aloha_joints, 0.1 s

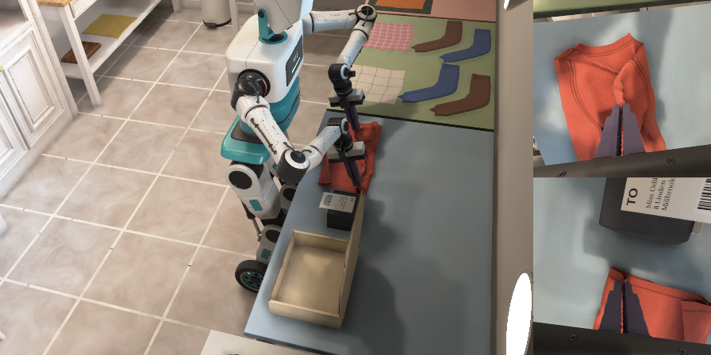R joints 72 46 -97 123 -129 77 168, 416 -161 42, 30 1 -95, -95 -9 -30, 4. L joints 86 34 -108 133 -124 82 11, 354 112 76, 30 1 -96, 95 -5 29, 4. Torso joints 376. Base. Camera 642 -1583 1452, -27 67 -69, 95 32 -7
[1.493, 0.598, -1.887, 2.319, -2.164, 1.430, 0.197, 0.03, 1.249, 0.800, -1.690, 2.144, -2.257, 1.351, 2.929, 0.03, 0.376, 0.000, 0.000, 0.000]

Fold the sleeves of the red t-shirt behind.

[1.469, 0.593, -1.909, 2.331, -2.217, 1.434, 0.229, 0.04, 1.247, 0.798, -1.707, 2.156, -2.288, 1.351, 2.951, 0.05, 0.376, 0.000, 0.000, 0.000]
